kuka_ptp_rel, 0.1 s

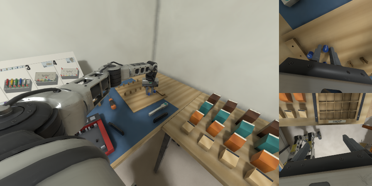R joints 34 101 -12 119 -71 104 -153, 293 -407 247, 0 0 -100, 0 -100 0, 110. L joints 79 35 -86 42 -94 82 -136, 586 362 26, 0 0 -100, -61 79 0, 27. Torso joints 389. Base. Head 40 37. Camera 106 56 456, 61 51 -61, 64 -77 0

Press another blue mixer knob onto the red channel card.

L: GRIP(0.0)
